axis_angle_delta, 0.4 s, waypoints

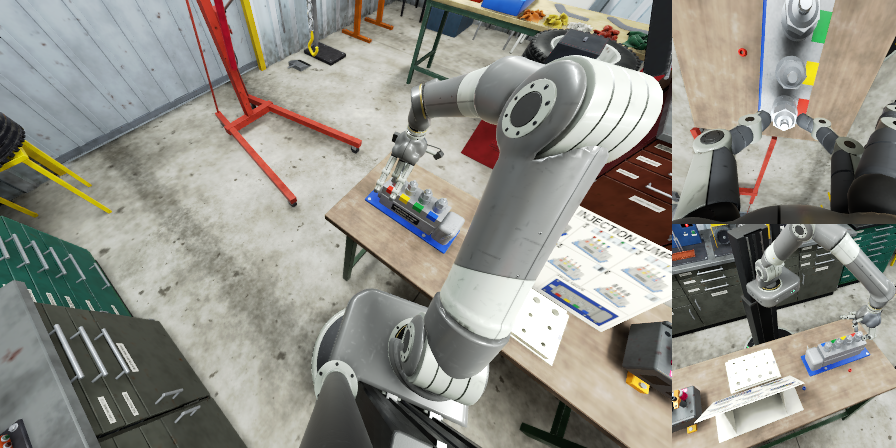R 618 155 185, 0 0 -100, -96 26 0, 34, tips 0 -30 176, 30 125 157, 0 28 178, -30 125 157. Base. Camera 2 180 820, 46 17 -87, 35 -94 0

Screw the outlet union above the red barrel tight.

position: 0.0 0.0 -0.4; rotation: 0.00 0.01 -1.00 4.3; gripper: 2.5; thumb: 0.0 0.4 0.0; index: 0.0 0.0 0.0; middle: 0.0 -0.4 0.0; ring: 0.0 -0.1 0.1
base: 0.0 0.0 0.0
